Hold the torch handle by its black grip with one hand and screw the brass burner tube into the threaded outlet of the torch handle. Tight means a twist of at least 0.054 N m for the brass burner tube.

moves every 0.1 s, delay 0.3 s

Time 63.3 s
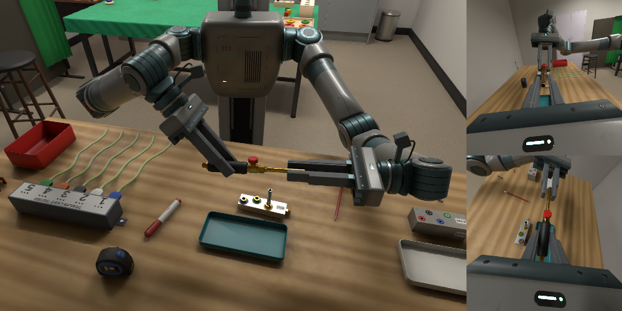C540 R497612372564574476480486403027e402603441 L526608367402508517516487598020e592630436

L500498502564495488500
L500499502564495488500e502496499
L500499502564495488500
L500499501564495488500
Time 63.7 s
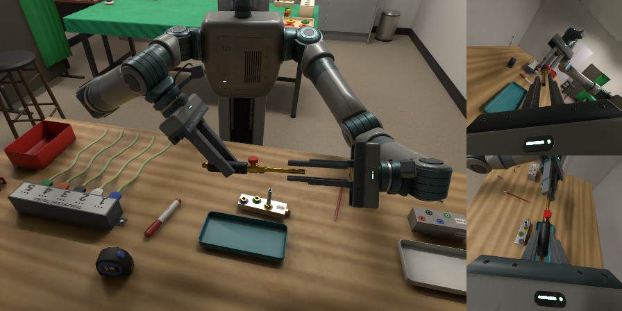C540 R497612372564574476480486403027e402603441 L527608367402508517505422562020e594629436

L500499501564495488500
L500499501564495488500
L500499502563495488500
L499498502563495488500
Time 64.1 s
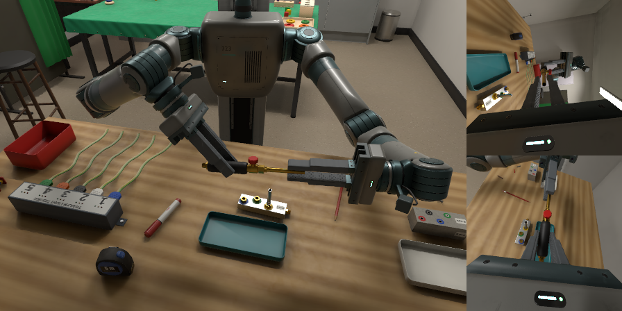C540 R497612372564574476480486403027e402603441 L527608367402508517491401491020e596628436

L499499502564495488500
L500499502560495488500
L500499501543497492500e499494498
hold
